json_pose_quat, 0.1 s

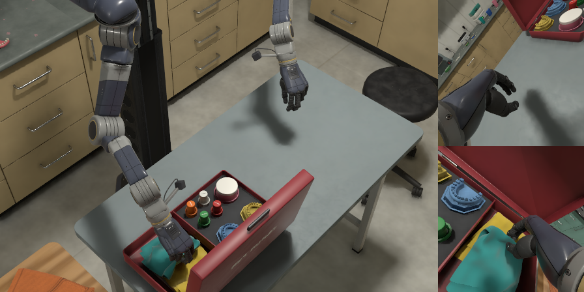R 546 -453 858, 0 0 -100, 100 -4 0, 0, tips 14 42 123, 24 57 125, 7 58 126, -10 43 56, -22 42 51. L 439 169 943, 0 0 -100, -91 42 0, 20, tips 15 -29 124, 24 -64 125, 7 -64 125, -10 -41 66, -21 -39 60. Base. Camera 1246 -1075 2353, -45 50 -74, 74 67 0
{"right": {"position": [0.546, -0.453, 0.858], "rotation": [0.001, -0.720, -0.694, 0.000], "gripper": 0.000, "thumb": [0.014, 0.042, 0.123], "index": [0.024, 0.057, 0.125], "middle": [0.007, 0.058, 0.126], "ring": [-0.010, 0.043, 0.056], "little": [-0.022, 0.042, 0.051]}, "left": {"position": [0.439, 0.169, 0.943], "rotation": [0.001, 0.539, -0.842, -0.002], "gripper": 0.020, "thumb": [0.015, -0.029, 0.124], "index": [0.024, -0.064, 0.125], "middle": [0.007, -0.064, 0.125], "ring": [-0.010, -0.041, 0.066], "little": [-0.021, -0.039, 0.060]}, "base": [0.000, 0.000, 0.000]}

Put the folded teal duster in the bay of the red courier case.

{"right": {"position": [0.549, -0.453, 0.853], "thumb": [0.018, 0.057, 0.116], "index": [0.022, 0.047, 0.121], "middle": [0.006, 0.047, 0.121], "little": [-0.021, 0.041, 0.051]}, "left": {"thumb": [0.015, -0.028, 0.124], "index": [0.024, -0.065, 0.125], "middle": [0.007, -0.065, 0.125]}}
